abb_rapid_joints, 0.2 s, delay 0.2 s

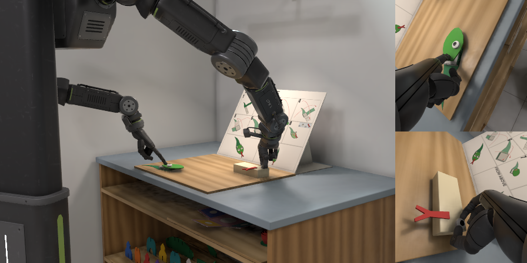R joints 31 50 -62 51 115 -25 -61, 506 -419 33, 0 0 -100, 92 40 0, 6, tips 14 25 90, 15 52 91, 5 36 61, -8 34 54, -18 33 49. L joints 33 11 -64 67 38 -58 -9, 453 3 32, -18 26 -95, -52 80 31, 0, tips 22 -70 73, 22 -123 78, 4 -34 53, -8 -32 49, -20 -31 45. Torso joints 912. Base. Camera -969 -843 381, 90 40 -15, 40 -92 -1
T_ROB_R: MoveAbsJ [31.4,49.8,-61.8,50.7,115.3,-24.5,-60.5], vmax, fine, tool0;
T_ROB_R: g_MoveTo 6.0;
T_ROB_R: Set_thumb [14.4,25.4,89.9];
T_ROB_R: Set_index [15.2,51.8,91.0];
T_ROB_R: Set_middle [5.5,36.2,60.8];
T_ROB_R: Set_ring [-8.0,34.0,54.2];
T_ROB_R: Set_little [-18.0,33.0,49.2];
T_ROB_L: MoveAbsJ [33.1,10.9,-64.0,66.8,38.4,-57.7,-8.8], vmax, fine, tool0;
T_ROB_L: g_MoveTo 0.0;
T_ROB_L: Set_thumb [22.2,-70.2,73.3];
T_ROB_L: Set_index [22.4,-123.1,78.2];
T_ROB_L: Set_middle [4.2,-34.2,53.4];
T_ROB_L: Set_ring [-7.9,-31.7,49.1];
T_ROB_L: Set_little [-19.6,-31.1,45.4];
Set_torso [912.1];
Set_base [0.0,0.0,0.0];

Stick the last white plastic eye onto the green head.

T_ROB_R: MoveAbsJ [32.4,52.6,-63.9,55.1,113.1,-23.7,-55.6], vmax, fine, tool0;
T_ROB_R: g_MoveTo 0.0;
T_ROB_R: Set_thumb [15.4,29.5,89.1];
T_ROB_R: Set_index [15.8,48.6,89.7];
T_ROB_R: Set_middle [5.5,36.2,56.6];
T_ROB_R: Set_ring [-8.0,33.6,51.1];
T_ROB_R: Set_little [-17.0,33.0,47.2];
T_ROB_L: MoveAbsJ [33.2,10.6,-64.1,66.2,38.4,-58.1,-8.8], vmax, fine, tool0;
T_ROB_L: Set_thumb [22.6,-70.2,73.4];
T_ROB_L: Set_index [22.1,-121.4,81.3];
T_ROB_L: Set_middle [4.2,-34.2,53.3];
T_ROB_L: Set_ring [-7.9,-31.7,49.0];
Set_base [0.1,0.0,0.0];
